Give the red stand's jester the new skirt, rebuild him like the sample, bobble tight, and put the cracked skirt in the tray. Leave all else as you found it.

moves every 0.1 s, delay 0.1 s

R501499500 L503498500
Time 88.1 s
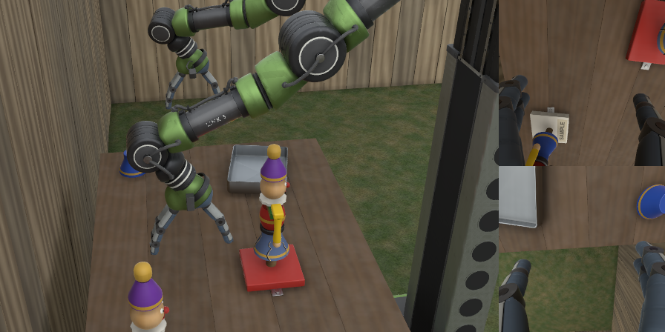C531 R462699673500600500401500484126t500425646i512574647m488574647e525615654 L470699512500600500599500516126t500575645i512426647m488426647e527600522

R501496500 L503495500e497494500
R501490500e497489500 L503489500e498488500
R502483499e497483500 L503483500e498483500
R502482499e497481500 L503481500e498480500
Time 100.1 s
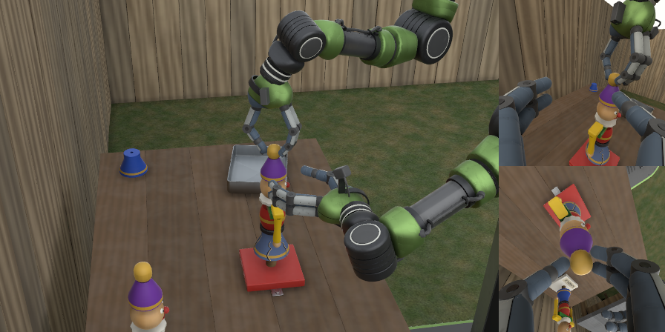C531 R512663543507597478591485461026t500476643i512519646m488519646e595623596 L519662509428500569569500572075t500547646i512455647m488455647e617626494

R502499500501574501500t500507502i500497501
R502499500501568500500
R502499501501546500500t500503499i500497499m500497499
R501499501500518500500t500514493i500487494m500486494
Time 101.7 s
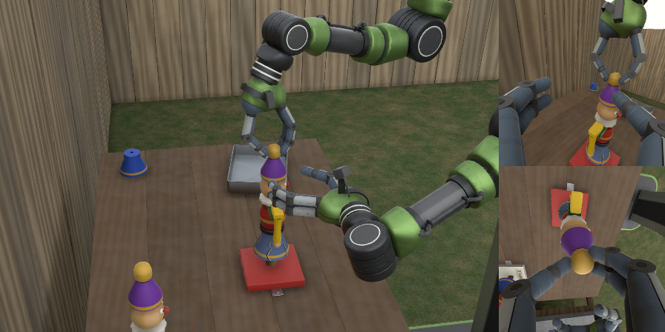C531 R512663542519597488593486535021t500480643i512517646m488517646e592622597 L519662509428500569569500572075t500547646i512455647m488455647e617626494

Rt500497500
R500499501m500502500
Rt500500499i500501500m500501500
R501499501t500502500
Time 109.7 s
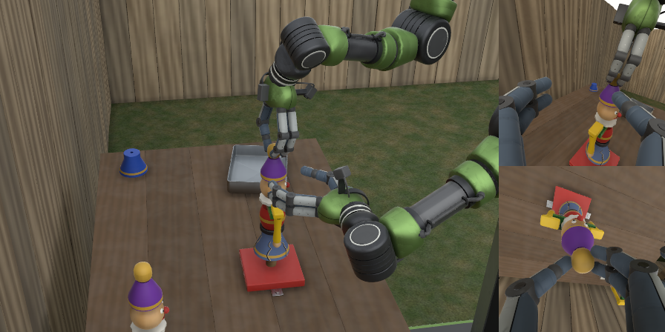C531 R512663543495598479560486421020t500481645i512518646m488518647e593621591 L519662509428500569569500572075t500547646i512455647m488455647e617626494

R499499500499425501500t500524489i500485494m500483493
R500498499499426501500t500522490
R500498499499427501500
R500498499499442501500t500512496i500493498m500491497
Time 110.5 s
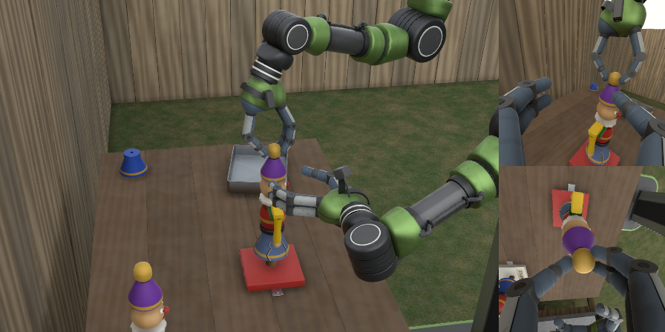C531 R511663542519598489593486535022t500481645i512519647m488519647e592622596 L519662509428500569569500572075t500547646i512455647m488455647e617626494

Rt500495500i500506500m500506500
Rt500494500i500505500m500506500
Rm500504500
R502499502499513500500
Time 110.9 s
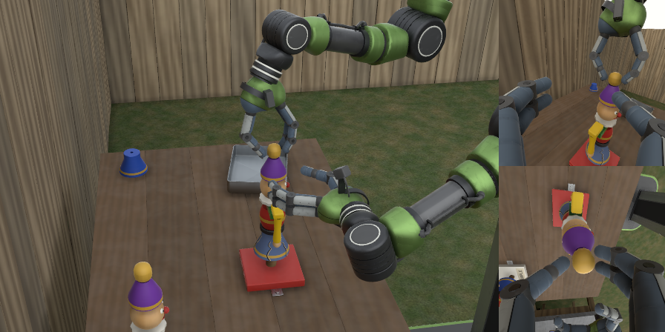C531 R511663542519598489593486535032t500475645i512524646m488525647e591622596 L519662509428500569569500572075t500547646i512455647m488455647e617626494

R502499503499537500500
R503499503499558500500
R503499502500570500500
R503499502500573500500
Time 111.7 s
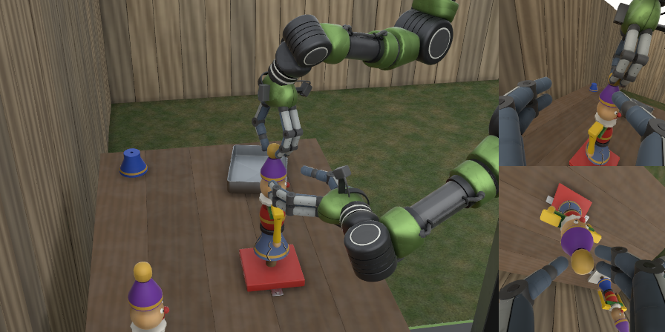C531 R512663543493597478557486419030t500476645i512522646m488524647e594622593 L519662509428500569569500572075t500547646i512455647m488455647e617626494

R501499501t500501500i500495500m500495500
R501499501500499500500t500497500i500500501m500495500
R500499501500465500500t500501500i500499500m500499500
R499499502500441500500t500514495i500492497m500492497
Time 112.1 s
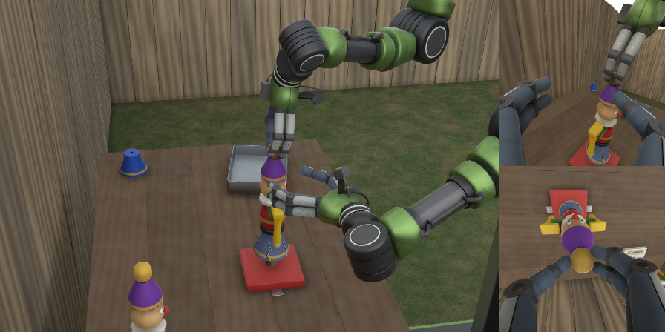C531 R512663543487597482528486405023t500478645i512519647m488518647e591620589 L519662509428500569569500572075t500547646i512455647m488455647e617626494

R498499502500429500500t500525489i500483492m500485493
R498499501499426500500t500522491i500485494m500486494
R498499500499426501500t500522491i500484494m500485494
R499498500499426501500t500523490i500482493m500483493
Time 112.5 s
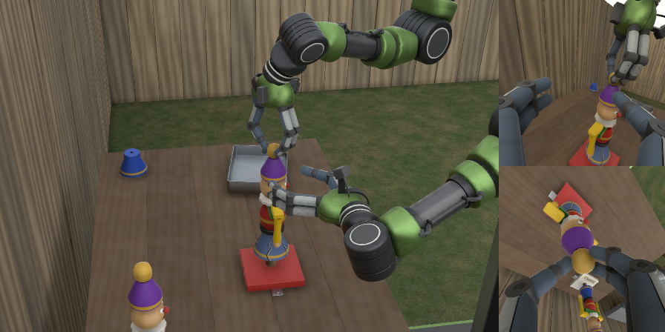C531 R512663543505597478588485455019t500482644i512517646m488517646e594623594 L519662509428500569569500572075t500547646i512455647m488455647e617626494

R499498499499427501500t500525488i500480492m500481492
R499498499499442501500t500513495i500490497m500490497
R500498500t500499500i500501500m500500501
R501498502498501501500t500498500i500501500m500501500
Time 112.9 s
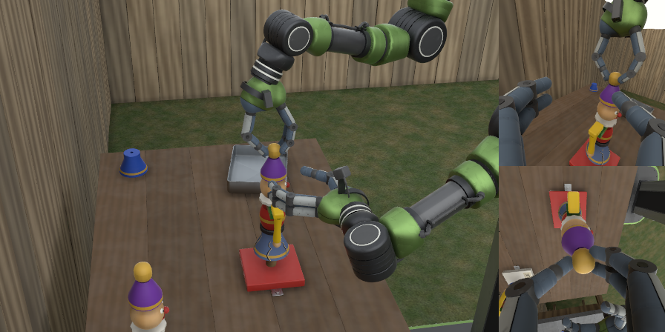C531 R511663542519597488594485530019t500482644i512518646m488518646e592622596 L519662509428500569569500572075t500547646i512455647m488455647e617626494

R502499503499534500500t500497500i500502499m500502499
R503499503499558500500t500497500i500503500m500503499
R503499502500570500500t500495500i500506500m500505500
R503499502500574501500t500494500m500505500
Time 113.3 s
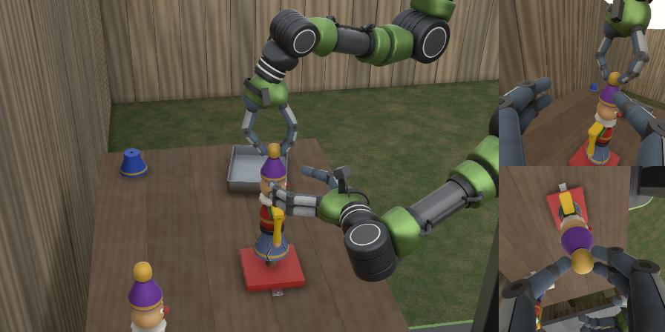C531 R512663543513597481599485492026t500478645i512520646m488521646e594623597 L519662509428500569569500572075t500547646i512455647m488455647e617626494

R503499501501574501500t500496500
R502499501501574501500t500503500i500496500m500496500
R502499500501573500500t500510500m500496500
R501499500500559500500
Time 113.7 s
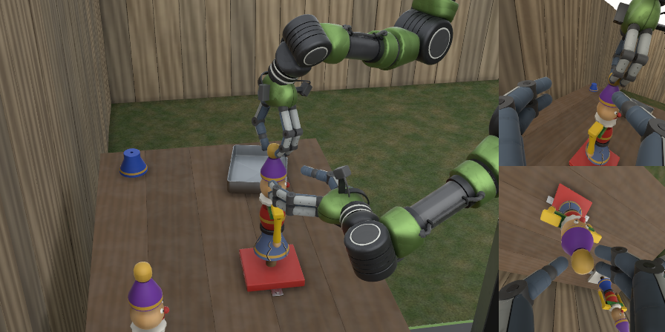C531 R512663543493597478557486419031t500475645i512523646m488523646e594622593 L519662509428500569569500572075t500547646i512455647m488455647e617626494

R501499501t500503500i500496500m500496500
R501499501500499500500t500498500i500496500m500496500
R500499501500465500500i500501500
R499499501500441500500t500506498i500496499
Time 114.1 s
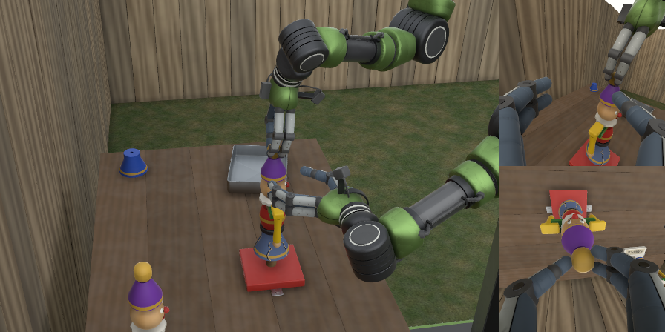C531 R512663543487597482528486405023t500479645i512519647m488519646e591620589 L519662509428500569569500572075t500547646i512455647m488455647e617626494

R498499502500429500500t500520492i500487495m500489496
R498499502500426501500t500531484i500477490m500480491
R498499501499426501500t500532482i500476489m500477489
R499499500499426501500t500529485
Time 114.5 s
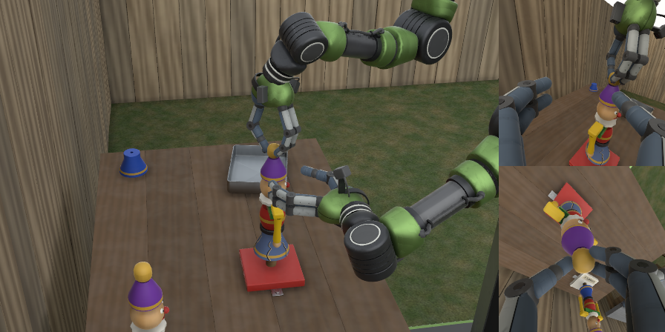C531 R512663543505597478588485455018t500483644i512517646m488517646e594623594 L519662509428500569569500572075t500547646i512455647m488455647e617626494

R500498499499427501500t500528486i500477490m500478490
R500498500499442501500t500515494i500488496m500488496
Rt500501500i500500501m500500501
R501498502499501501500t500499500i500501500m500501500
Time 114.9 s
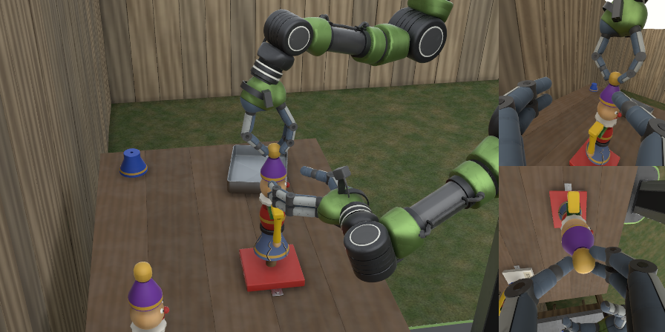C531 R511663542519597488594485530018t500483644i512517646m488518646e592622596 L519662509428500569569500572075t500547646i512455647m488455647e617626494

R502499503499534500500t500497500i500503500m500502500
R503499503499558500500t500497499i500503499m500503499
R503499503500570500500t500497499i500504499m500503499
R503499502500574501500i500503500
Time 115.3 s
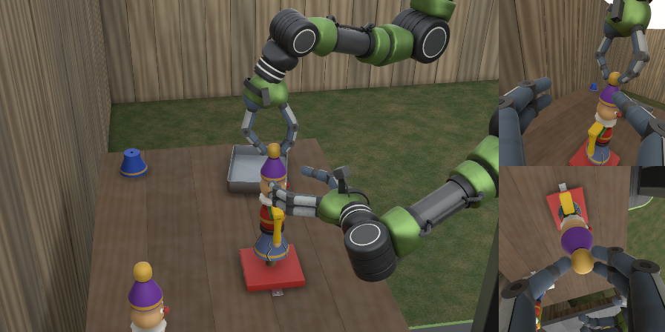C531 R512663543513597481599485492025t500479644i512520646m488521646e594623597 L519662509428500569569500572075t500547646i512455647m488455647e617626494

R503499501501574501500t500499500m500502500
R502499500501574501500t500505502i500497501m500497501
R502499500501573500500t500506502
R501499500500559501500t500501502
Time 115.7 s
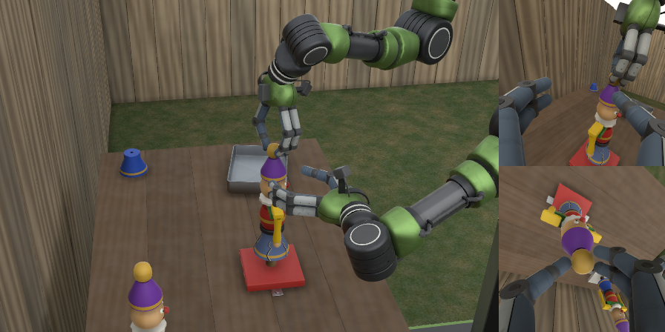C531 R512663543493597478557486419026t500479644i512522646m488522646e594622593 L519662509428500569569500572075t500547646i512455647m488455647e617626494

Rt500496500i500495500m500495500
R501499501500499500500t500506498i500496499m500495499
R500499501500465499500t500518492i500487495m500487495
R499499502500441499500t500525489i500483493m500483493
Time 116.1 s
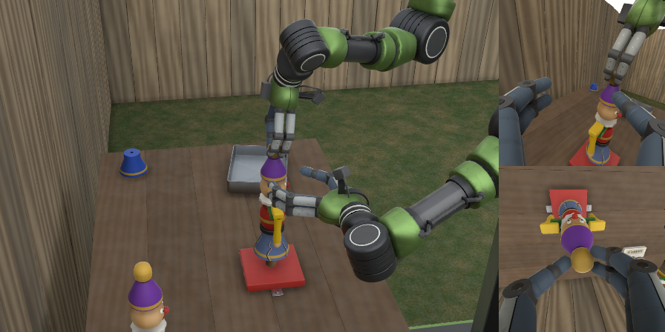C531 R512663542486597482528486405021t500480645i512518647m488518647e591620589 L519662509428500569569500572075t500547646i512455647m488455647e617626494

R498499502500429500500t500522490
R498498501500426501500t500523490i500482493m500483493
R499498501499425501500t500524488i500480491m500481491
R499498500499426501500t500525488i500479491m500480491
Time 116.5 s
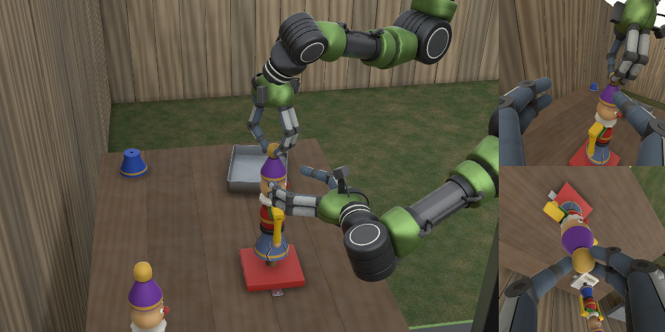C531 R511663542505598478588485454018t500483644i512517646m488517646e594623594 L519662509428500569569500572075t500547646i512455647m488455647e617626494

R499498500499427501500
R499498500499441502500t500513495i500490496m500490496
Rt500499500i500500501m500500501
R500498502499500501500t500498500i500501500m500501500
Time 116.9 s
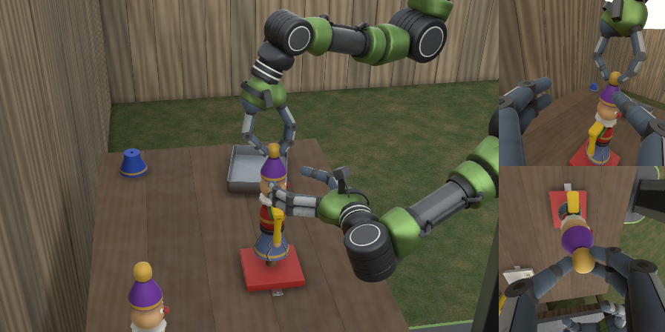C531 R511663542519598488594486529018t500482644i512518646m488517646e592622596 L519662509428500569569500572075t500547646i512455647m488455647e617626494

R501499504499534500500t500497500i500502500m500502500
R502499504499558500500t500497500i500503499m500503499
R503499503500570500500t500495501i500506500m500506500
R503499502500573501500t500494501m500506500
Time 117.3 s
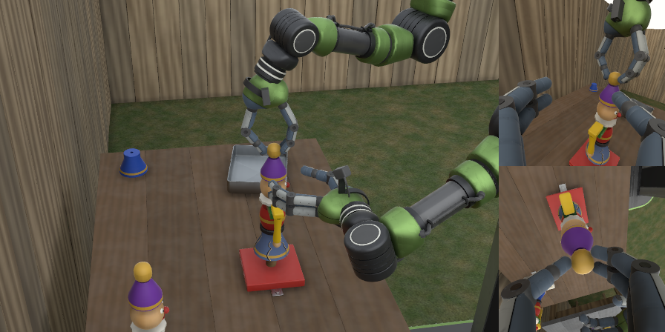C531 R512663543513597481599485492025t500478644i512520646m488521646e594623597 L519662509428500569569500572075t500547646i512455647m488455647e617626494

R503499501500574501500t500496501
R502499500500574501500t500503500i500496500m500496500
R502499500501573500500t500507500i500496500m500495500
R502499500501559500500t500504500
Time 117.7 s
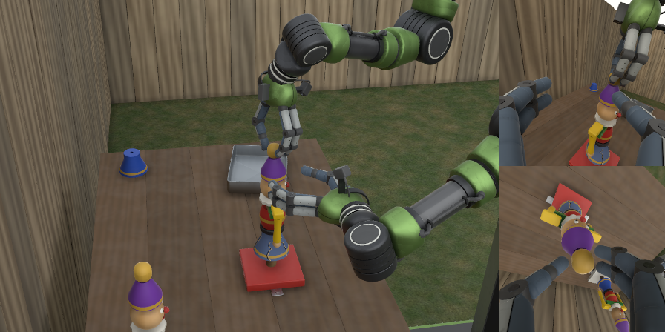C531 R512662543493597478557486419031t500476645i512523646m488523647e594622593 L519662509428500569569500572075t500547646i512455647m488455647e617626494

R501499501t500504500i500496500m500495500
R500499501500499500500t500504500i500496500m500495500
R499499501500465500500i500496500
R499499502500441500500t500511496i500492497m500492497
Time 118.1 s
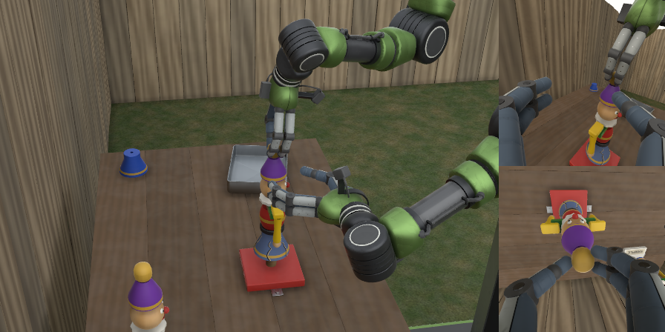C531 R512662543487597482528486405022t500480645i512519647m488518647e591620589 L519662509428500569569500572075t500547646i512455647m488455647e617626494

R499499502500429500500t500523489i500483493m500484493
R499499502500426501500t500527485i500479491m500480491
R499499501499426501500t500524488i500481492m500482492
R499498500499426501500t500524488i500480492m500481492
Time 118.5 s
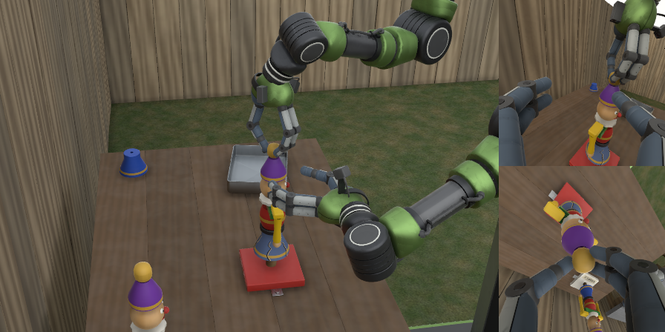C531 R511663542505598478588486454018t500483644i512518646m488517646e594623594 L519662509428500569569500572075t500547646i512455647m488455647e617626494

R500498500499427501500i500479492m500480492
R500498500499441501500t500513495i500489496m500490496
R500498501t500501500i500500501m500499500
R500498502t500499500i500502500m500502500
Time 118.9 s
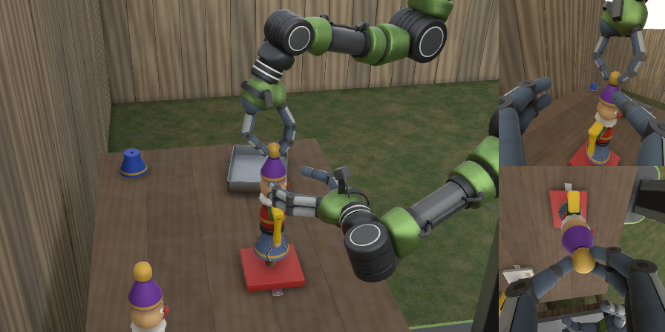C531 R511663542519597488594486530018t500482644i512518646m488517646e592622596 L519662509428500569569500572075t500547646i512455647m488455647e617626494

R500498502499498500500t500498500i500503500m500502500
Rt500497499i500503499m500503499
Rt500495500i500505500m500505500
Rt500494501m500506500
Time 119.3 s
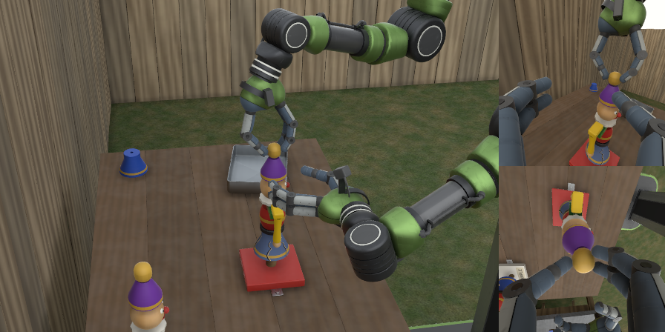C531 R511662542519597488593486535025t500479644i512521646m488521646e591622596 L519662509428500569569500572075t500547646i512455647m488455647e617626494

hold
R502500502500513500500m500502500
R503500502500537500500i500501500
R504500503501559500500
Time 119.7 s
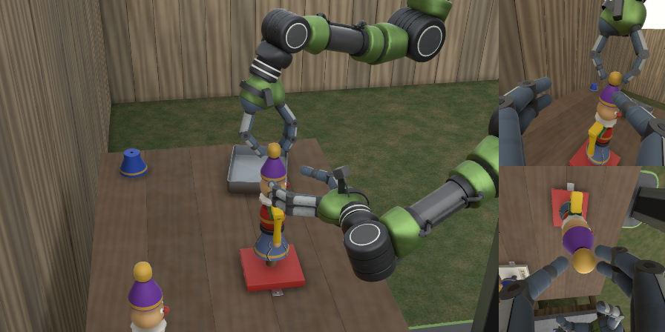C531 R511662542518597487595486528034t500474645i512524646m488526646e591622596 L519662509428500569569500572075t500547646i512455647m488455647e617626494

R503499502501570501500t500499500
R502499502501573501500
R502499501500574501500
R502499501500572501500t500508500i500492500m500492500
